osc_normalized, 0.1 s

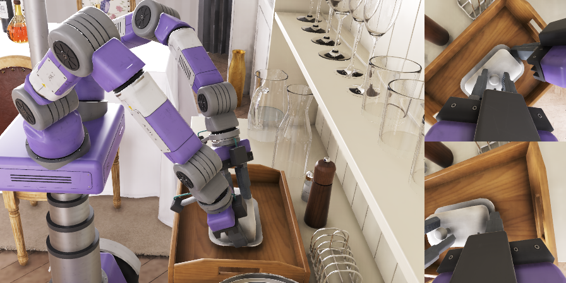R 483 -397 42, 43 15 -89, 0 -98 -17, 0. L 481 -304 89, 26 -35 -90, -81 -59 0, 34. Camera 387 -1184 698, 3 88 -47, 100 0 5

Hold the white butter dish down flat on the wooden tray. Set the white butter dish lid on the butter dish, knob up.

[0.000, 0.000, 0.000, 0.000, 0.000, 0.000, 1.00, 0.000, 0.000, 0.000, 0.000, 0.000, 0.000, 0.09]
